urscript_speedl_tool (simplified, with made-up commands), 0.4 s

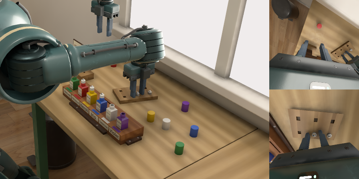R 59 672 1178, 1 100 0, 78 -1 62, 31. L -85 533 1421, 0 100 0, 78 0 -62, 40. Base. Camera 699, 4 49 87, 100 -7 0

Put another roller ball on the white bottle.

right: speedl(in_tool([0.000, 0.000, -0.001, 0.00, 0.00, 0.00]), a=5)
right: rq_move(255)
left: speedl(in_tool([0.000, 0.000, 0.000, 0.00, 0.00, 0.00]), a=5)
left: rq_move(162)
set_base([0.000, 0.000, 0.000])
